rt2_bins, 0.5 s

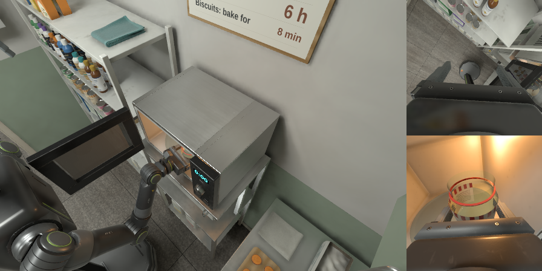R 654 -220 1257, 97 -10 -20, -12 -99 -9, 89. L 313 488 1584, 27 -5 -96, 53 -83 20, 110. Camera 327 -611 2011, 44 44 -79, 69 -72 -2

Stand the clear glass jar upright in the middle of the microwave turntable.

0 184 172 117 115 142 93 83 128 128 128 128 128 128 0
